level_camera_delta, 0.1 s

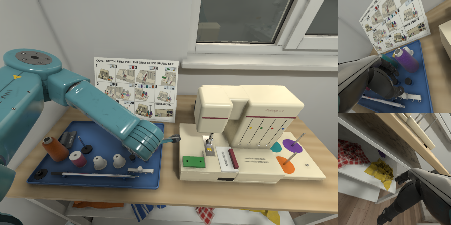R 432 655 20, 0 100 0, 38 0 93, 96, tips 15 -12 123, 21 106 124, 4 106 125. L -96 449 284, 1 100 -2, 54 -3 -84, 31, tips 15 -24 124, 24 -70 126, 6 -70 126. Base. Head 22 42. Camera 1333, 0 67 75, 100 0 0

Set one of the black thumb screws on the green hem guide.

R500500500 L466512511502486501501t500501500i500500501m500500501 B500500500
